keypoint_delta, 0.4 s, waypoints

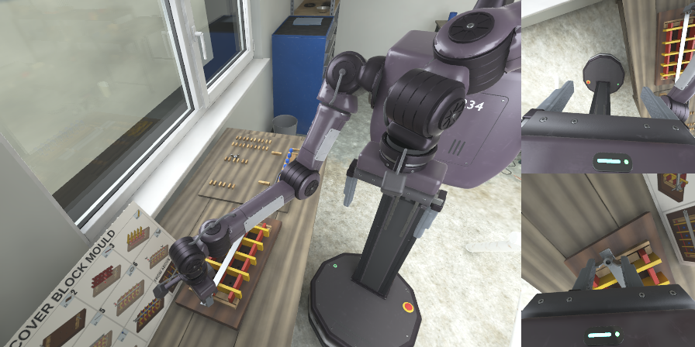R -199 759 344, 0 100 0, -68 0 73, 41. L 190 375 305, 0 100 0, -80 0 60, 110. Base. Camera 854, -4 66 75, 100 5 0

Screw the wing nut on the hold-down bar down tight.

R500499499455501495546500508 L500500500500500501500500501 B500500500
